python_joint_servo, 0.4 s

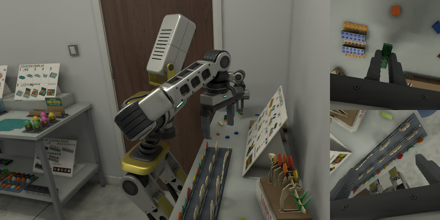R joints 137 59 -100 109 -57 110 -101, 340 -259 298, 0 0 -100, -41 -91 0, 110. L joints 107 105 -104 106 86 -93 -84, 286 528 59, 1 1 -100, 100 8 1, 15. Torso joints 321. Base. Camera 514 -1011 651, -40 85 -34, 92 39 -10
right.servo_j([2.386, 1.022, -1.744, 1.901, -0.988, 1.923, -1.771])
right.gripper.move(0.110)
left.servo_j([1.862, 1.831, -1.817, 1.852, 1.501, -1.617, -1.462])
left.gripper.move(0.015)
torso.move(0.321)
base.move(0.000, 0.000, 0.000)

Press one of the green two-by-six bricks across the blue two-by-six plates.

right.servo_j([2.384, 1.021, -1.744, 1.901, -0.990, 1.921, -1.771])
left.servo_j([1.851, 2.072, -1.768, 2.044, 1.475, -1.675, -1.477])
left.gripper.move(0.000)
